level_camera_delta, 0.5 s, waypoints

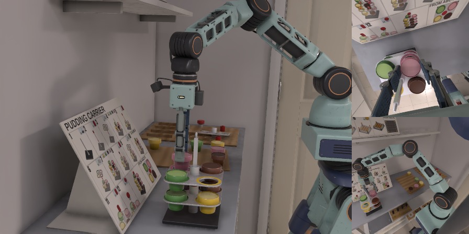R 25 309 1054, -1 100 0, 17 0 99, 53. Base. Camera 474, 1 20 98, 100 -3 0

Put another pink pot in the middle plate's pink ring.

R500527500500500500514 B500500500
